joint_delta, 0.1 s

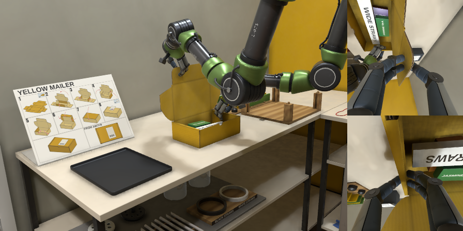R joints -23 6 87 -48 -87 -55, 580 -125 864, 50 0 -87, 1 100 0, 7, tips 0 -14 146, 12 10 147, -12 10 147. L joints -8 15 109 13 -63 -158, 646 58 1084, 27 -49 -83, 96 10 25, 2, tips 0 10 146, 12 -9 148, -12 -8 147. Torso joints 703. Base. Camera -402 1020 1306, 72 -63 -28, -67 -74 -5

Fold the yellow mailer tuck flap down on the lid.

R500500500500500500493t500525487i500483491m500482491 L500500500500500500498t500483490i500514492m500513493 B500500500
